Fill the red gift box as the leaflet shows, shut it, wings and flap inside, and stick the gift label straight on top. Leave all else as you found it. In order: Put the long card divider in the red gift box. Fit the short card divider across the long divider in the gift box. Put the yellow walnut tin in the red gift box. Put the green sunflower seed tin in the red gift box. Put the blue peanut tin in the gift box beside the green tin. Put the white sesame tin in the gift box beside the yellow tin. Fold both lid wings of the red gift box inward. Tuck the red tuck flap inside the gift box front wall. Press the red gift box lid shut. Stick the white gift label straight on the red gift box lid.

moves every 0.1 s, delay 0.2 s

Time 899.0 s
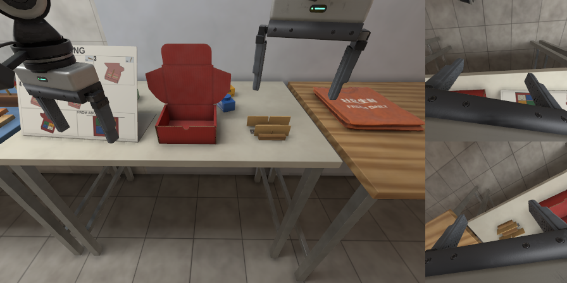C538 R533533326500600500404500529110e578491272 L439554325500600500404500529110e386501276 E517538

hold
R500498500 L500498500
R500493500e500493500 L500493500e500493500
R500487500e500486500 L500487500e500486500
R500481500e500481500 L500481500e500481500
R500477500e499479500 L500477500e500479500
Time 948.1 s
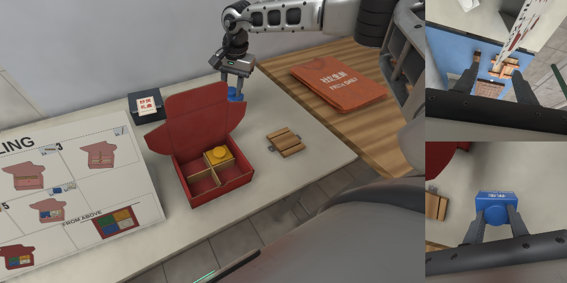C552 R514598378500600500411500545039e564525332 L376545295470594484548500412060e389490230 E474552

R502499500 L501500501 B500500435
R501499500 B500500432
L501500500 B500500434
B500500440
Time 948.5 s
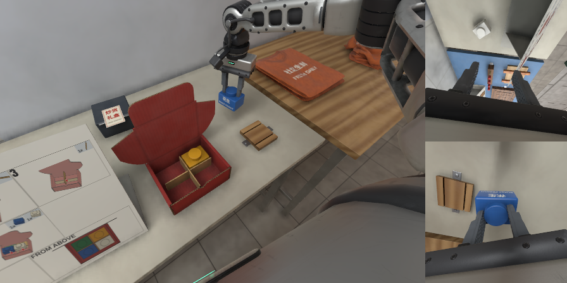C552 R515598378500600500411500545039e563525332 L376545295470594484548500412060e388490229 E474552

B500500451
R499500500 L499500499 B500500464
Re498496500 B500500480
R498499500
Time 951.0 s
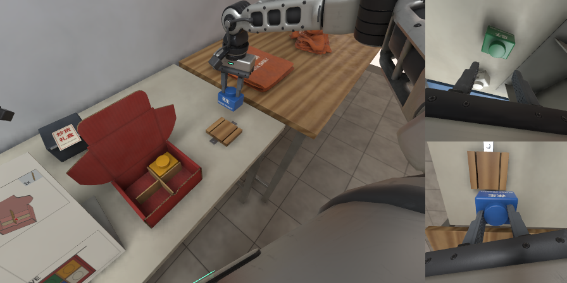C552 R514599378500600500411500545039e565524331 L368602299482594471584499445060e386524249 E474552

hold
L498506498500505500500
L497514496500510500500
L496522494500514500500
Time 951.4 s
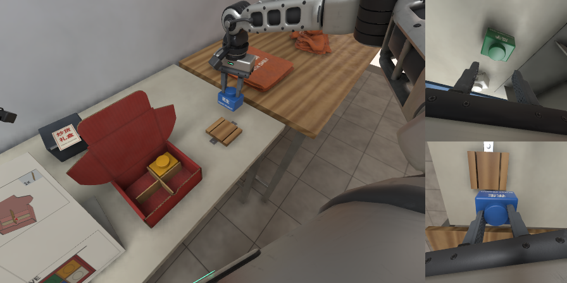C552 R514599378500600500411500545039e565524331 L368603299482594471584500446060e386524249 E474552

L495527494501516500500
L496527495500511500500
L496522496500505500500
L497516498
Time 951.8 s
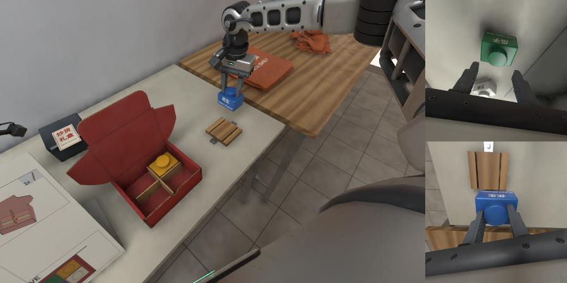C552 R514599378500600500411500545039e565524331 L366612297476594475572500430060e384527247 E474552

L498511499
hold
L500501500
L501500500500500500460
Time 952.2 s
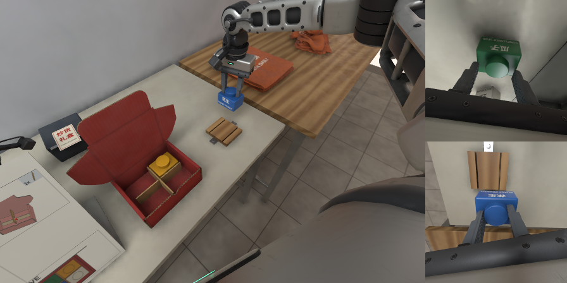C552 R514599378500600500411500545039e565524331 L365620296475594476569500427060e385532247 E474552

L500500500500500500460
L500500500500500500460
L500500500500500500490
L500500500500500500490
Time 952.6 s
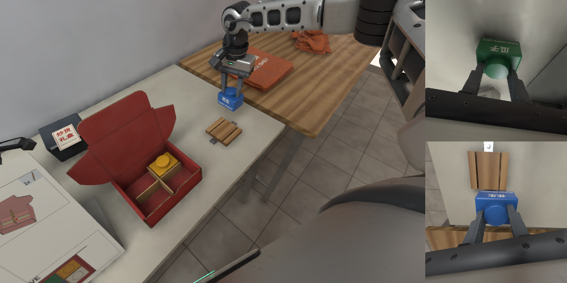C552 R514599378500600500411500545039e565524331 L365620296475594476569500427039e385532247 E474552

L500500500500500500490
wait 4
L500491500
L501481500500501500500
L505466501501503500500
L512455501501506500500
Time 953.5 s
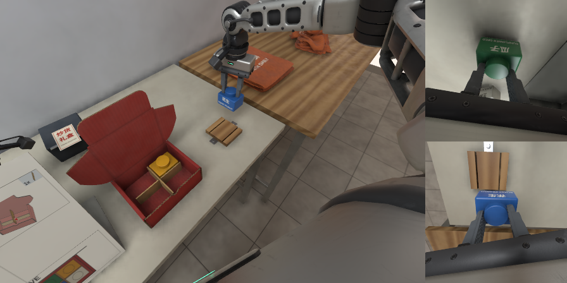C552 R514599378500600500411500545039e565524331 L365618296475594477568500427039e385531247 E474552

L520447503502511500500e495467485
L527444504503515499500e497465485
L530442504503516499500e498470484
L530442505503516499500e500473486
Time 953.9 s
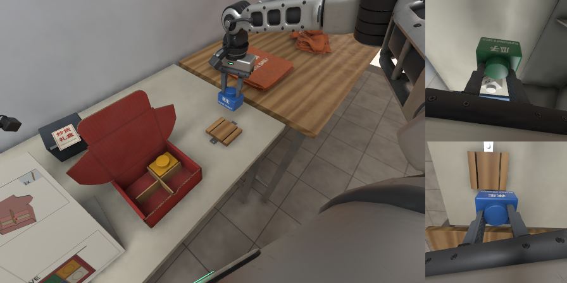C552 R514598378500600500411500545039e565524331 L372597297472595483558502419039e382520241 E474552

L530443505502517500500e503474489
L531443505503517500500e505475492
L531443505503516499500e505477491
L531444504503516499500e507477494
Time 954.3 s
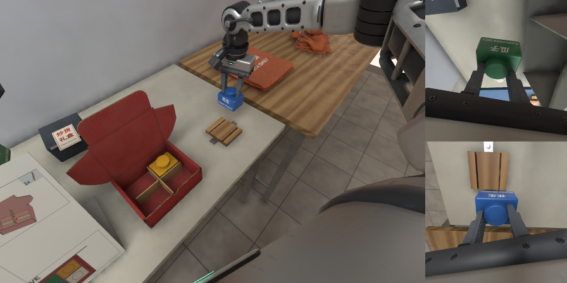C552 R514598378500600500411500545039e565524331 L385572299470595495536506407039e382507235 E474552

L534452502502518500500
L538460499501520500500
L542470494500521500500
L546481489500523500500
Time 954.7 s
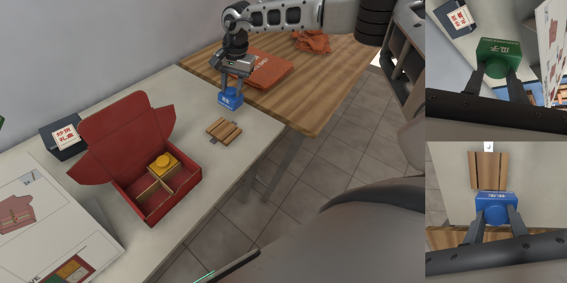C552 R514598378500600500411500545039e565524331 L399550301471595507510510401039e385497232 E474552

L550494484499525501500
L553504481498526501500e508490505
L552514483497525501500
L548521487497523501500
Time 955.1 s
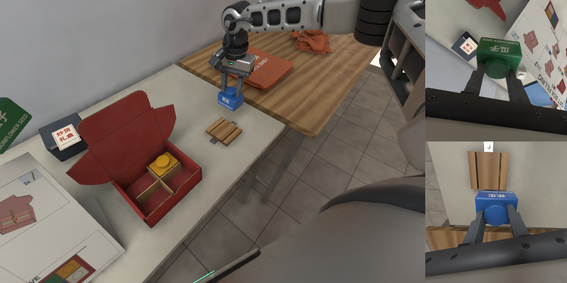C552 R514598378500600500411500545039e565524331 L420543295473595516474509404039e387492231 E474552

L540530495497520501500
L532537502498516501500
L524543510499512501500
L517548517500510502500e514516534
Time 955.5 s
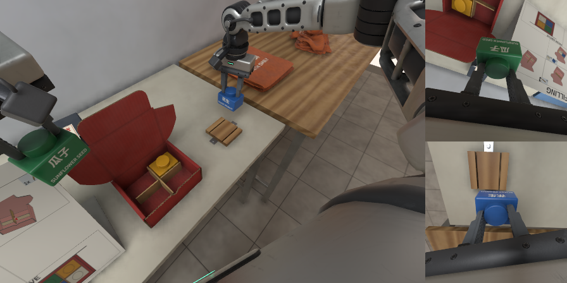C552 R514598378500600500411500545039e565524331 L440554291477595520444504417039e392491239 E474552

L512552521500508502500e515521534
L509554523500506502500e515526533
L508555524500505501500e515530531
L508553524501505501500
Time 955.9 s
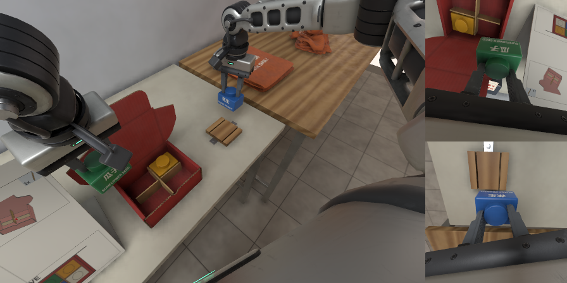C552 R514598378500600500411500545039e565524331 L447576298477595523433501426039e398498254 E474552

L506542519501505501500
L504529513500504501500
L502515507
hold
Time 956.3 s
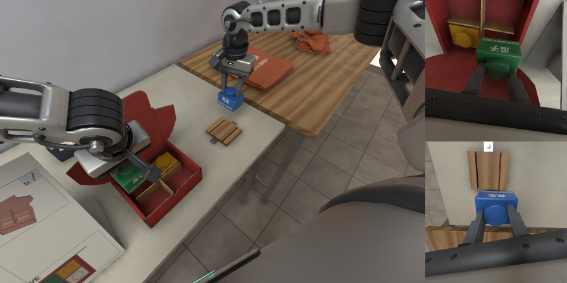C552 R514599378500600500411500545039e565524331 L450596307477594524427500432039e404511266 E474552

hold
hold
L497506502
L495514504
L494521505
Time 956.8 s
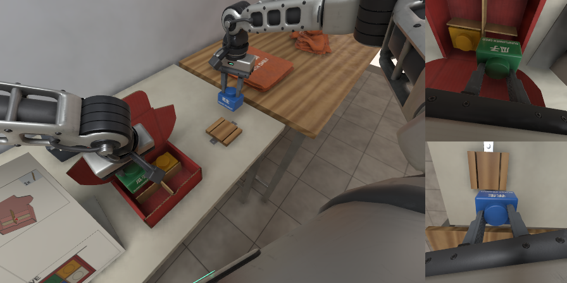C552 R514599378500600500411500545039e565524331 L451599308477594525426500432039e405513268 E474552

L495525504
L498527502
L499526501
L500522500
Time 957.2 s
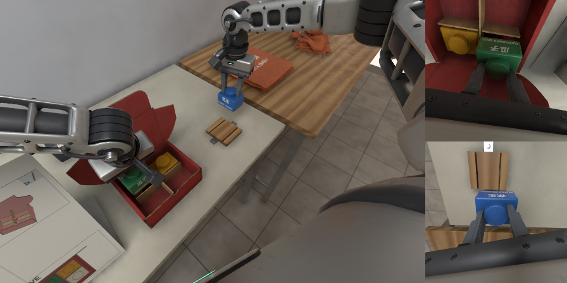C552 R514599378500600500411500545039e565524331 L448607310477594524427500432039e405519269 E474552

L500517500
L500512499
L500507499
L501503500
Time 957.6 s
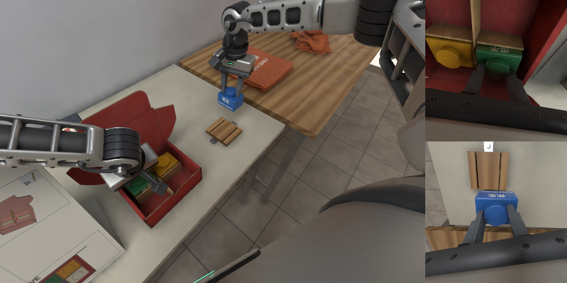C552 R514599378500600500411500545039e565524331 L448617311477594524427500432039e407526271 E474552

hold
hold
hold
L500500500500500500511
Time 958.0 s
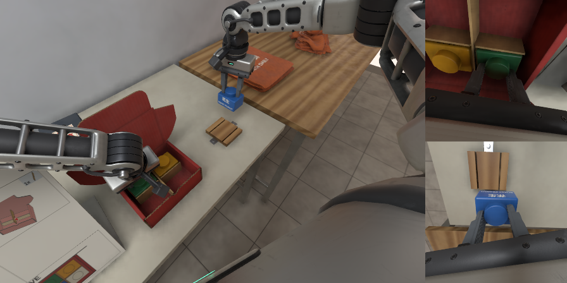C552 R514599378500600500411500545039e565524331 L448619311477594525427500432039e407527271 E474552

hold
hold
hold
L500496499
L500488499
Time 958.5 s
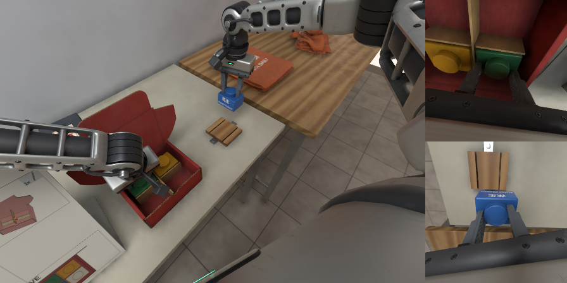C552 R514599378500600500411500545039e565524331 L448619311477594525427500432050e407527271 E474552

L501477498500499500500
L502468495501497500500e497476496
L501462490501492499510
L500461483501484497500
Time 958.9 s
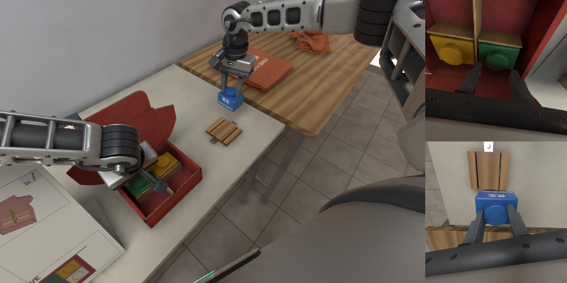C552 R514599378500600500411500545039e565524331 L449612310477594525427500431050e406524270 E474552

L500462478502477496500
L499462474503472496500
L499461472503470496500
L499461472503469495500
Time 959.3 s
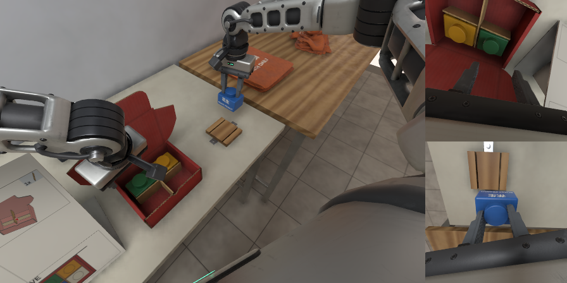C552 R514599378500600500411500545039e565524331 L449595302475594521449505414060e403513266 E474552

L499461472503469495500e493477483
L500461471502469495500e494476481
L499462472502470495500e492479479
L495464474503471495500e489481475
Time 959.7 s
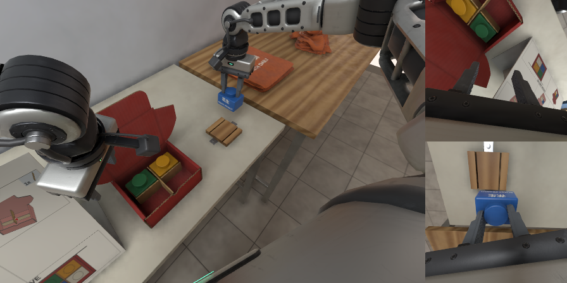C552 R514599378500600500411500545039e565524331 L448578289474595514493512401060e399504259 E474552

L490466478503473495500
L484469481502476495500
L477473485502479495500
L470477488503481495500
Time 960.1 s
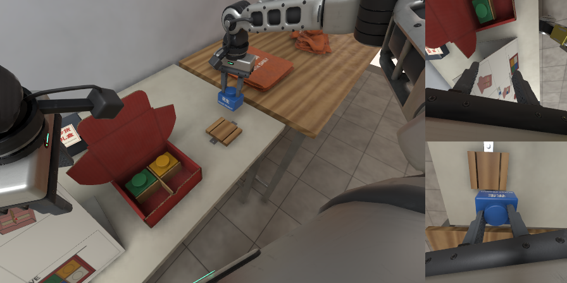C552 R514598378500600500411500545039e565524331 L445562279477597508535516408060e394495248 E474552

L463481492503484495500
L457483496503487495500
L450487501503489495500e482518454
L443490504503492496500e486520457
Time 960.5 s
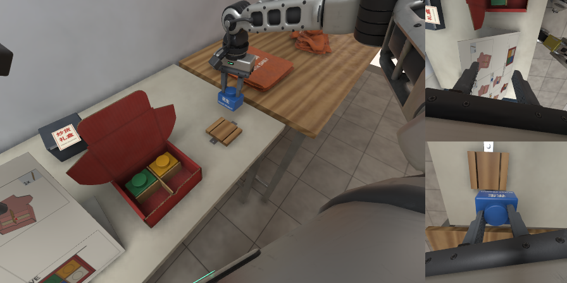C552 R514598378500600500411500545039e565524331 L431552274483598507560516421060e384496229 E474552

L439492506503494496500e490522462
L437494507503495496500
R496499494500497500500 L437495507503495497500
R489499484500491500500 L438497507504495497500
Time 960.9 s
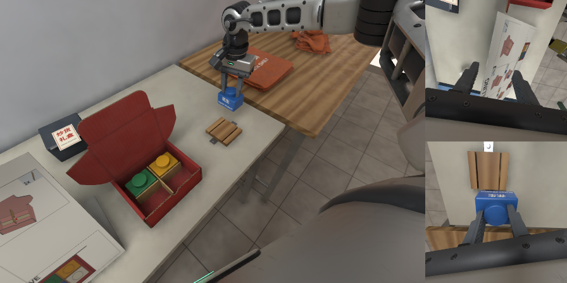C552 R514598378500600500411500545039e565524331 L406547276490599510570514430060e378505210 E474552

R480499471500483499500 L440502506504496496500
R472498458500476499500 L444508504503497496500
R467498450500472500500 L448514501502497497500
R466498448500471500500 L452520499502497497500e499507496
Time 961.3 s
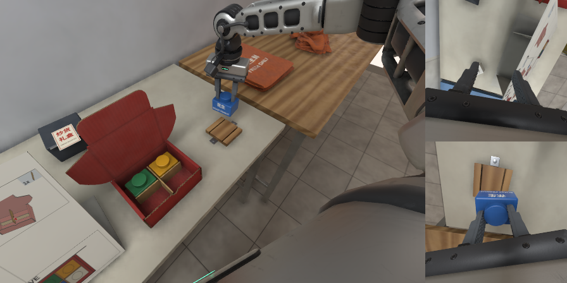C552 R508598369501600500404501527039e565523331 L379547278496599515575512436060e376513201 E474552

R465498448500471499500 L457527497502498497500e499507496
R465498448500471499500 L461534495501499497500e499509497
R465498448500471500500 L465541492501500497500e499510497
R466498448500472500500 L469546490500500497500
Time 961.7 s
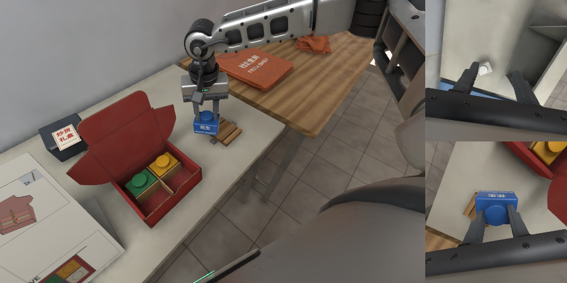C552 R493598346502600502401502483039e561521332 L359557277501599517579509439060e376517199 E474552

R466500449500472500500e464497501 L472550488500500497500
R465502449499471500500e457498498 L474553487500501497500
R465503448498471500500 L475554487500501497500
R465503448498471500500 L475554487500501497500
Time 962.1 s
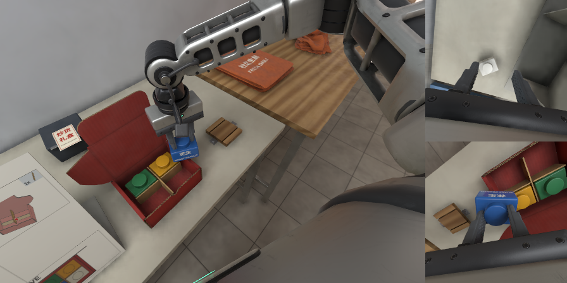C552 R478598323501600503418502443039e547520332 L346578272507598517579505439060e375522198 E474552

R469503455498475500500 L478546489500500497500
R477503466499481500500 L483535491500500498500
R486502478499488501500 L490521495500500499500
R494500491 L496509498
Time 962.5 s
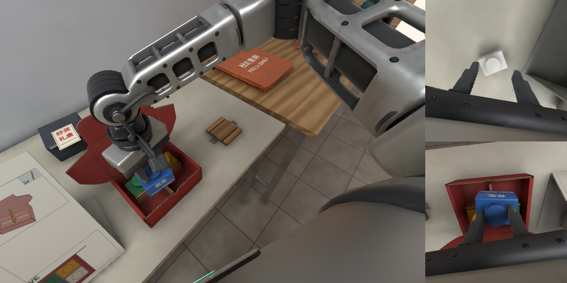C552 R464598302501600501447501415039e528520330 L336599266513598517579500438060e375527203 E474552

hold
R500500501500500500500
L500499500
hold
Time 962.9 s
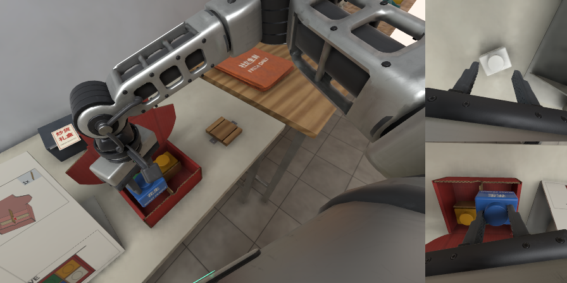C552 R461599298500600500454500411039e523521328 L334603265513598516578500438060e374529206 E474552

Le499496501
hold
Re500501500 Le500492504
Le500490506
Le501489505
